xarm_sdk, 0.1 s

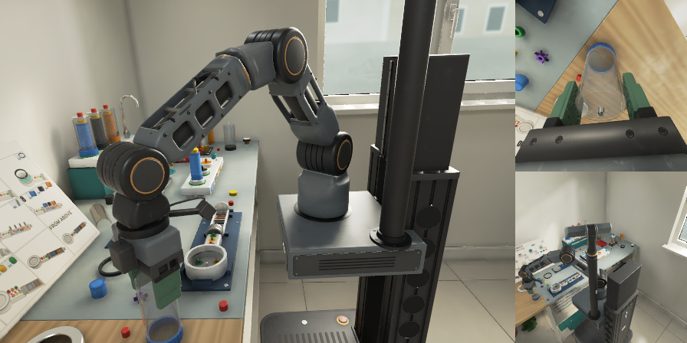R 404 388 106, 0 0 -100, -76 66 0, 55. Base. Camera 243 775 427, -1 -94 -35, -100 2 -4
arm.set_servo_cartesian([403.6, 387.5, 105.7, 180.0, 0.0, -130.9])
arm.set_gripper_position(497)
base.move(0.0, 0.0, 0.0)

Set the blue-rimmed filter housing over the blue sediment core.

arm.set_servo_cartesian([403.7, 379.6, 116.6, 180.0, 0.0, -131.4])
arm.set_gripper_position(408)
